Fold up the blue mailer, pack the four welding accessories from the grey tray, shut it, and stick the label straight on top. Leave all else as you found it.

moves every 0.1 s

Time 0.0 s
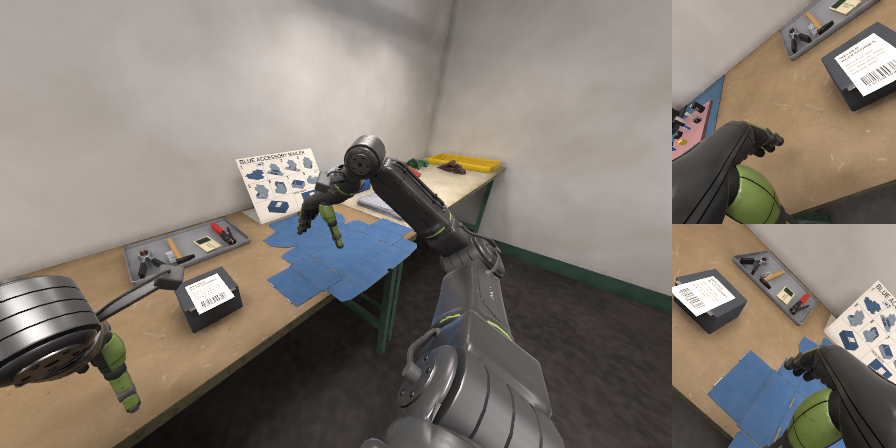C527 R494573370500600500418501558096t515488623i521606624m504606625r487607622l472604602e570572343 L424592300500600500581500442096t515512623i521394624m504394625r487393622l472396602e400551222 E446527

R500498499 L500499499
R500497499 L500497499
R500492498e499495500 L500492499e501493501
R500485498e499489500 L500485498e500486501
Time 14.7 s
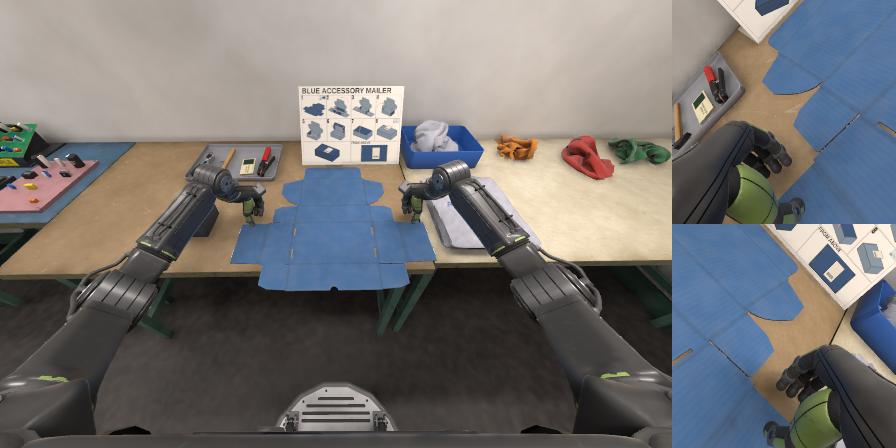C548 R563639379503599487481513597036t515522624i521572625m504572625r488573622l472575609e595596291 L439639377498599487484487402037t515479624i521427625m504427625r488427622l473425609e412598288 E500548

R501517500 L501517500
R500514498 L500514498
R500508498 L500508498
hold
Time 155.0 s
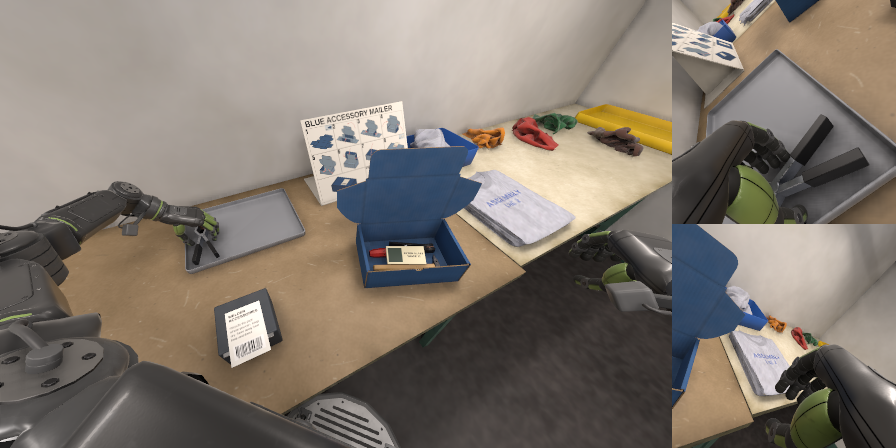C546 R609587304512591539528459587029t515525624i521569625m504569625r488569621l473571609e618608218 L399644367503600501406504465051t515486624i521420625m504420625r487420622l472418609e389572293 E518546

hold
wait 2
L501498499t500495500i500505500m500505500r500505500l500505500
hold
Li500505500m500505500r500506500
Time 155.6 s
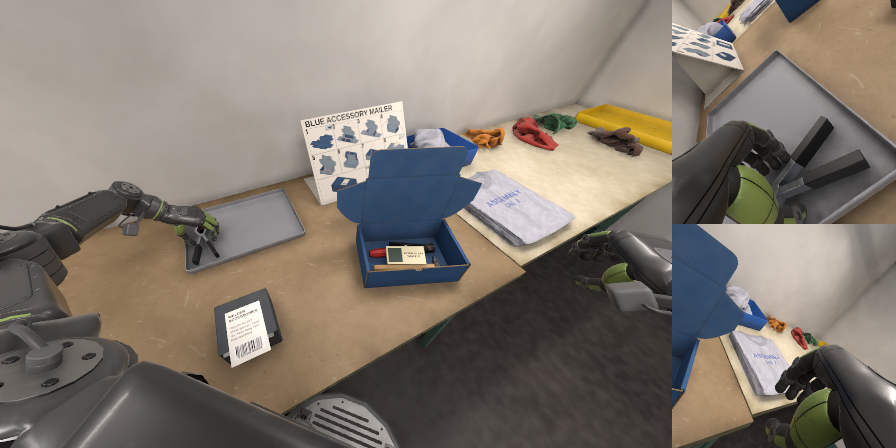C546 R609587304512591539528459587029t515525624i521569625m504569625r488569621l473571609e618608218 L399644367503600501406504465044t515483624i521424625m504424625r487423622l472422609e389572293 E518546

Lt500496500i500505500m500505500r500506500l500505500
Lt500496500m500505500r500506500l500505500
Lt500496500i500504500m500505500r500506500l500505500
Lt500496500i500504500m500505500r500506500l500505500
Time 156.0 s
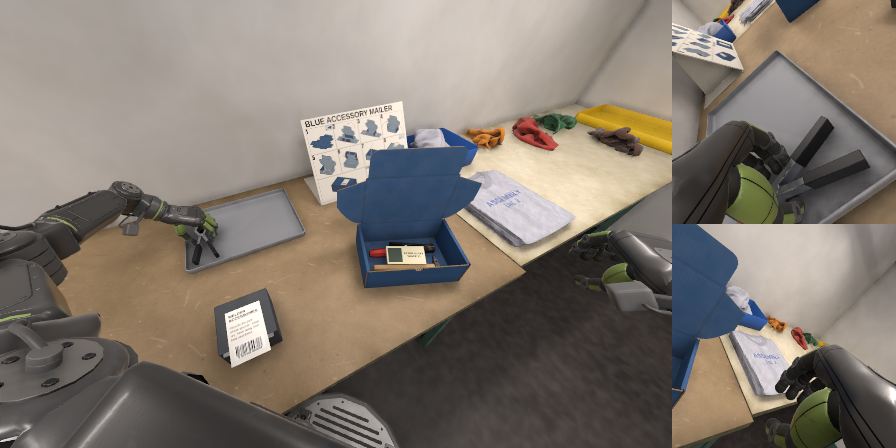C546 R609587304512591539528459587029t515525624i521569625m504569625r488569621l473571609e618608218 L399644367503600501406504465034t515478624i521429625m504430625r487430622l472428609e389572293 E518546

Lt500496500i500504500m500505500r500506500l500505500
Lt500496500i500504500m500505500r500506500l500505500
Lt500496500i500504500m500505500r500506500l500506500
Lt500495500i500499500m500505500r500506500l500506500
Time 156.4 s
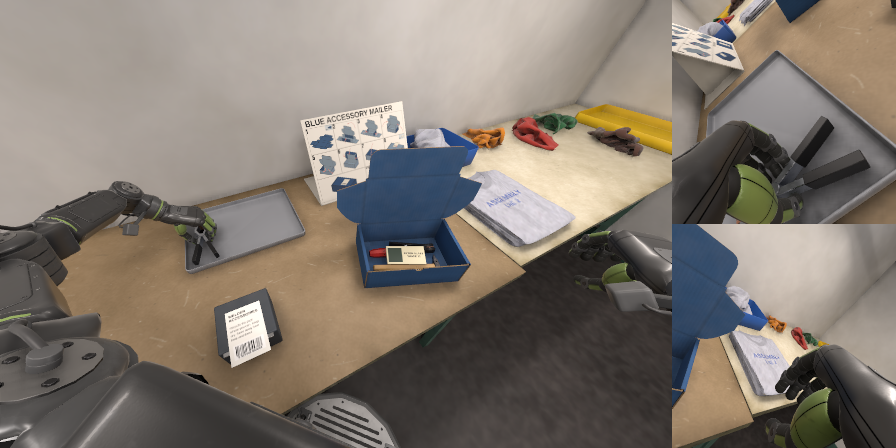C546 R609587304512591539528459587029t515525624i521569625m504569625r488569621l473571609e618608218 L399644367503600501406504465025t515474624i521433625m504436625r487438622l472434609e389572293 E518546

Lt500495500i500499500m500505500r500506500l501506500
Lt499500500m500505500r500501499l501506500
Lm500505500l500506500
Lt500493498i500503499m500501499r500500499l500499500
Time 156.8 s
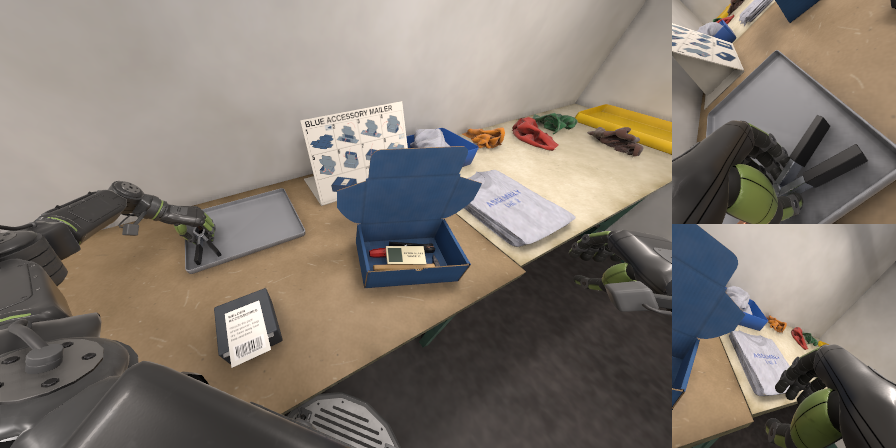C546 R609587304512591539528459587029t515525624i521569625m504569625r488569621l473571609e618608218 L399644367503600501406504465023t515474625i521432625m504441626r487441622l472442609e389572293 E518546

Lt502479494i500509498m500503498r501502499
Lt503469489i500514496m500505497r501503499
Lt502476492i500512497l500500499
Lt502479493
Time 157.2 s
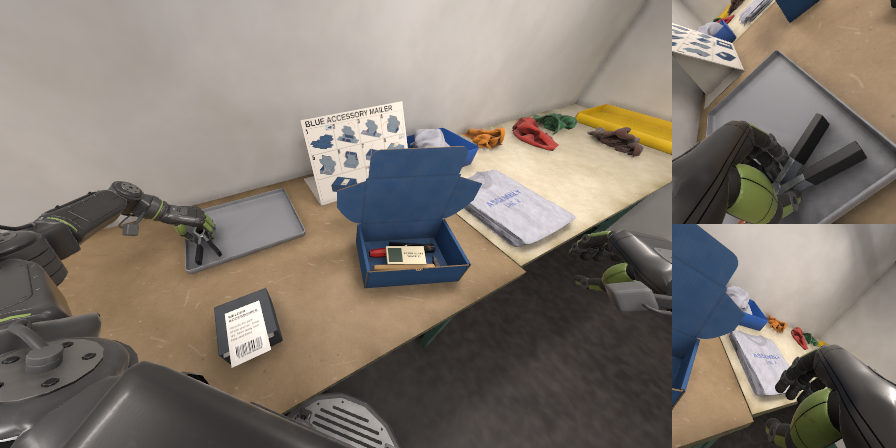C546 R609587304512591539528459587029t515525624i521569625m504569625r488569621l473571609e618608218 L399644367504600501406504465018t516470624i521433625m504441625r488441621l473440608e389572293 E518546

Li499512497
Ll500500501
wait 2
L501485499
L502471499
L508463499501499500500t501478492i500513496
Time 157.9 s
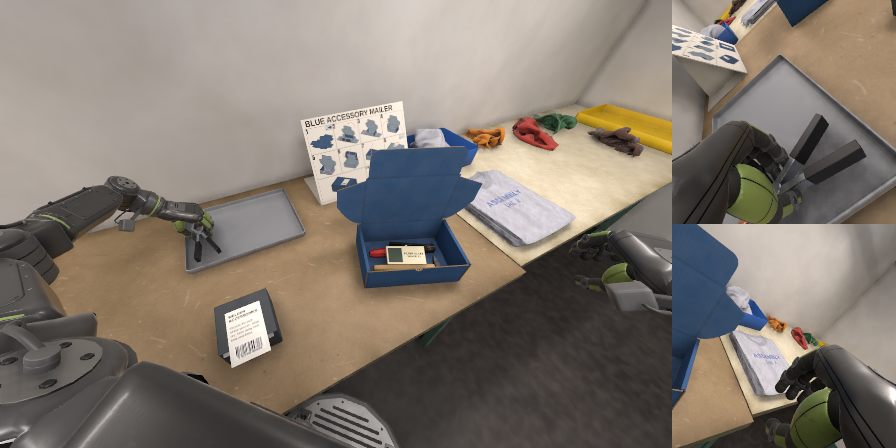C546 R609587304512591539528459587029t515525624i521569625m504569625r488569621l473571609e618608217 L400638366503600501406503465018t516470624i521433625m504441625r488441621l473440610e388570291 E518546

L517462499500497500500
L529463500500496500500t501475491i500515496m500507497r500503499
L539468501500495500500t501472489i500516495
L546474501499494499500t502471488m501508496l500501499
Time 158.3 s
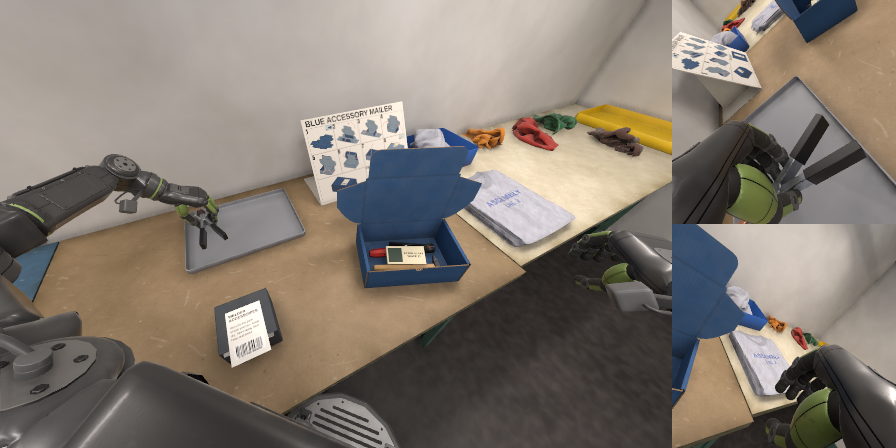C546 R609587304512591539528459587029t515525624i521569625m504569625r488569621l473571609e618608218 L411624367503600501408503460018t516469624i521433625m503441625r488441621l473440610e384563287 E518546

L549480501499493499500i499517494r500504499
L550487501499493500500
L552492501499493500500
L554494502499493500500
